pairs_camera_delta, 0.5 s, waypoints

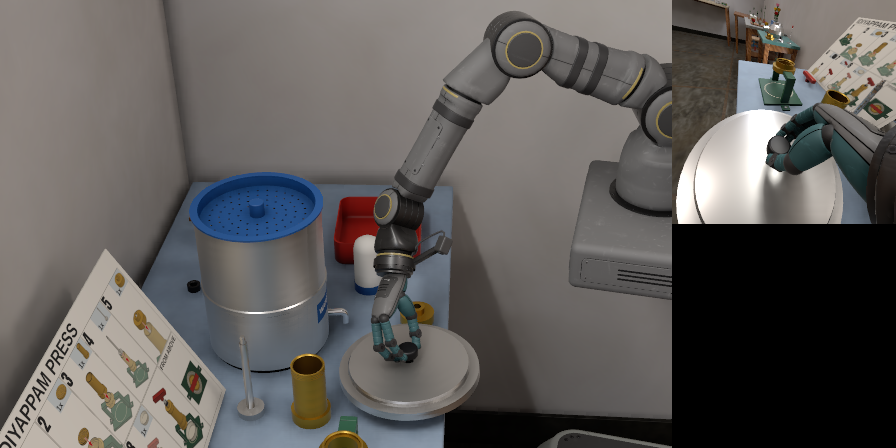R 109 191 1523, 40 90 16, -69 41 -60, 24, tips 13 21 104, 17 57 106, 3 58 105. Base. Camera 1780, -5 -85 -53

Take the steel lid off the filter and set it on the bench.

position x=+3 y=+17 z=+10 rotation rx=+0.3 ry=-1.2 rz=+1.8 grip=-14 thumb thumb_x=+2 thumb_y=+18 thumb_z=-5 index index_x=+0 index_y=-13 index_z=-4 middle middle_x=+0 middle_y=-5 middle_z=-2
